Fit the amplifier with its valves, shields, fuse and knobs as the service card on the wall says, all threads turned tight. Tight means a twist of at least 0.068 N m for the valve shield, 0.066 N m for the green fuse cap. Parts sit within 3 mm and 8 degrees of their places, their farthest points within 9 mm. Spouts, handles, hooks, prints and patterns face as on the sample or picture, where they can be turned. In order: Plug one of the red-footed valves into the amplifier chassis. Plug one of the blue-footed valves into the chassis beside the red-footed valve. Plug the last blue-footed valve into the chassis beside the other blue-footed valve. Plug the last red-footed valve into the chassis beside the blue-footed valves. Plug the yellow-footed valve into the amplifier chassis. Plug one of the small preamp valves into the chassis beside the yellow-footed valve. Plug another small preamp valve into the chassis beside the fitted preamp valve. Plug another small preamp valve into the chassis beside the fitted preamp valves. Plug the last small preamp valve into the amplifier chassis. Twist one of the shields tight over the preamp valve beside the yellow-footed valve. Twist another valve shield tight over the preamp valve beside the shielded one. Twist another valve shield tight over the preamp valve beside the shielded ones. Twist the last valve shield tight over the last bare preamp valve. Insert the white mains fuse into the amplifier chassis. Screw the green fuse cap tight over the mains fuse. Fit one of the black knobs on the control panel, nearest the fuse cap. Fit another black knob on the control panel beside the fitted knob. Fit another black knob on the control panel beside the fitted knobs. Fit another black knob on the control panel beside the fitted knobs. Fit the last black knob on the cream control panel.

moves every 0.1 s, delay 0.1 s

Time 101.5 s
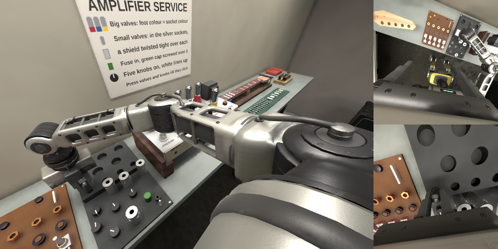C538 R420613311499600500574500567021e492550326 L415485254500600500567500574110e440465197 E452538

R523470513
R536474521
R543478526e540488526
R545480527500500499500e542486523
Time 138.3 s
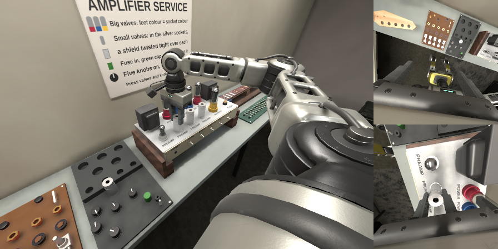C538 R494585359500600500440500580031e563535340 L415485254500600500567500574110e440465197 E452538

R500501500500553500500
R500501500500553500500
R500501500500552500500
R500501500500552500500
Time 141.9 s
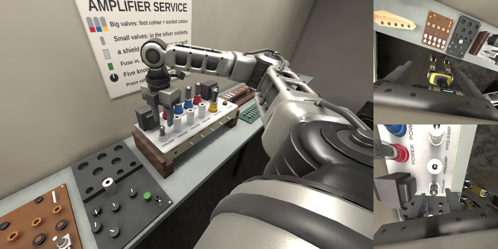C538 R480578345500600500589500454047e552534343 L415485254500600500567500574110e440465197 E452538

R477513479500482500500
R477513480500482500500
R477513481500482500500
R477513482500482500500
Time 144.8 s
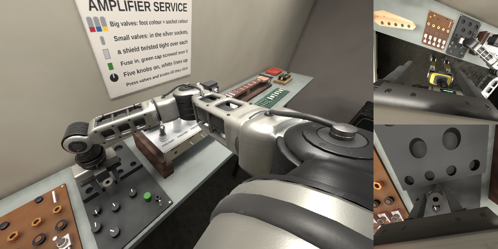C538 R438617313500600500574500567047e506550335 L415485254500600500567500574110e440465197 E452538

hold
hold
R500500500500500500460
R500500500500500500460
R500500500500500500462
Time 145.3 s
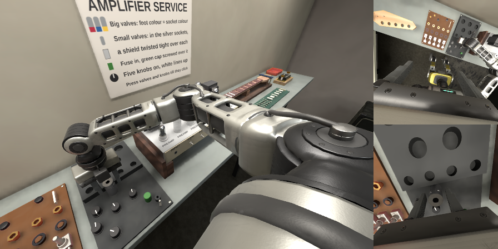C538 R438617313500600500574500567031e506551335 L415485254500600500567500574110e440465197 E452538

hold
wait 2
R500493500500498500500
R501485500500494500500
R504479500500489500500
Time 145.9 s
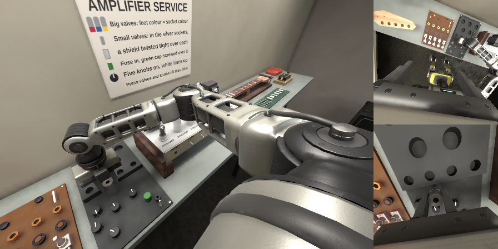C538 R438615313500600500572500569031e506549336 L415485254500600500567500574110e440465197 E452538

R507477502500484500500
R510478505500482500500
R512479507500481500500
R513481509500481500500
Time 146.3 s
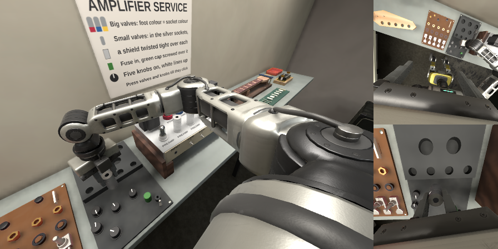C538 R442606314500600500554500584031e510544339 L415485254500600500567500574110e440465197 E452538

R514482511500482499500
R514483512500482499500e514488506
R514482512500482500500e516488506
R514483512500482500500e518489506
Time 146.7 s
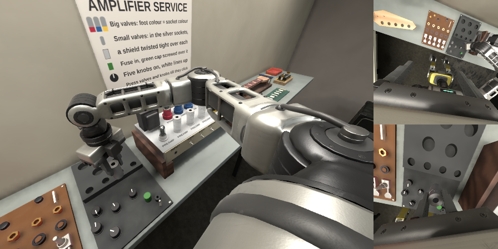C538 R447598319500600500528500596031e517540341 L415485255500600500567500574110e440465197 E452538

R514483512500481500500
R514483513500481500500
R514483513500482500500
R514484513500482499500
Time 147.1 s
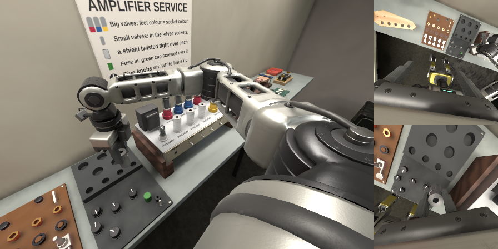C538 R454591324499600500500500600031e525536343 L415485254500600500567500574110e440465197 E452538

R514484513500482499500
R514483512500481500500
R514483512500481500500
R515483513500482500500
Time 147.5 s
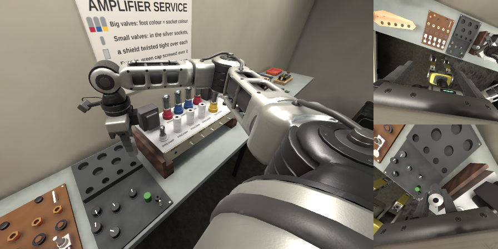C538 R460583330500600500472500596031e531534344 L415485254500600500567500574110e440465197 E452538

R514483513500482500500
R514484513500481500500
R514484513500481500500
R515484513500482500500
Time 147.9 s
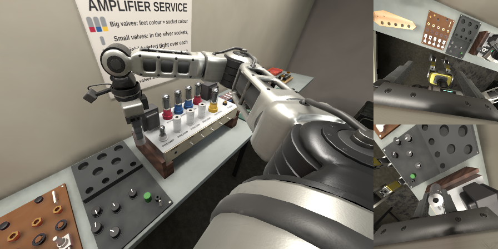C538 R466576335500600500447500585031e538532344 L415485254500600500567500574110e440465197 E452538

R516485513501482500500e515492499
R516487513500482500500
R516488514500481499500
R518491516500481499500
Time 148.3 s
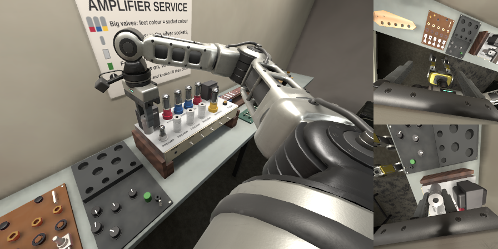C538 R473570341500600500426500567031e545529344 L415485254500600500567500574110e440465197 E452538

R518494515500482500500
R515501512500485500500
R510506508500488500500
R505505504500493500500
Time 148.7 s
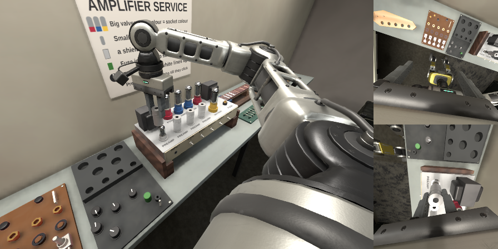C538 R480569347500600500412500547031e551530343 L415485254500600500567500574110e440465197 E452538

R501502501501497500500
hold
R500500500500500500500
R500500500499500500506
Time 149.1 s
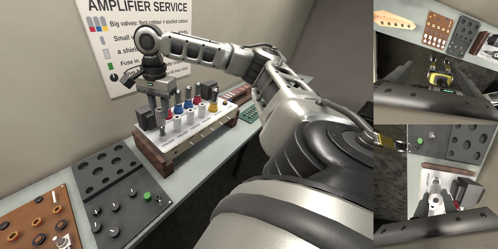C538 R481570347500600501409500542031e551530343 L415485254500600500567500574110e440465197 E452538

R500504500
R500510500500501500500
R500518501
R500523501
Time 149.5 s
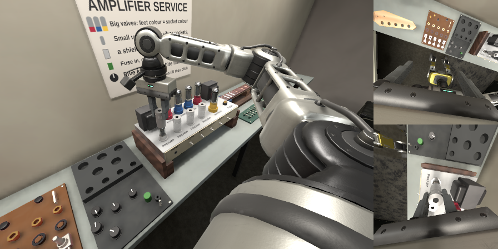C538 R481573347500600500410500543031e552532343 L415485254500600500567500574110e440465197 E452538

R500524500
R500522500
R500518500
R500512500500502501500
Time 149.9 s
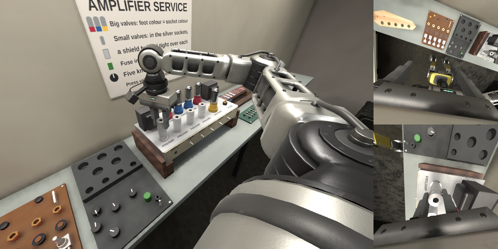C538 R481583348500600500410500543031e552535343 L415485254500600500567500574110e440465197 E452538

R500506500500515501500e502499501
R500502500500530500500e500497500
R500501500500542500500
R500501500500549500500
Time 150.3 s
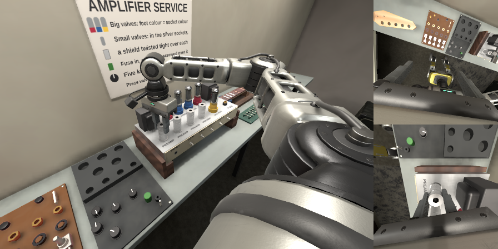C538 R481585348499600500427500568031e553535343 L415485255500600500567500574110e440465197 E452538

R500501500500552500500
R500501500500552500500
R500501500500552500500e500499501
R500501500500552500500
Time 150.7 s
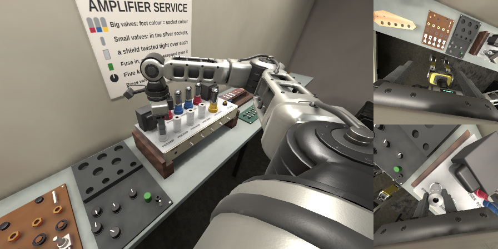C538 R481585348499600500495500600031e553536343 L415485254500600500567500574110e440465196 E452538

R500501500500553500500
R500501499500553500500
R500501499500552500500e500498501
R500501499500552500500
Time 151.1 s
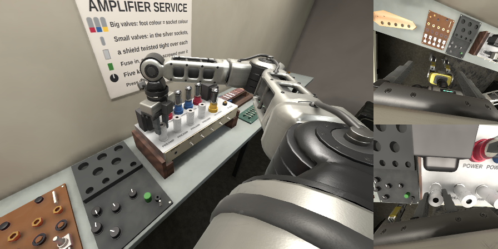C538 R481585347500600501568500574031e553536343 L415485254500600500567500574110e440465196 E452538

R500501499500552500500
R500501499500552500500
R500501499500553500500e499499501
R500501499500553500500
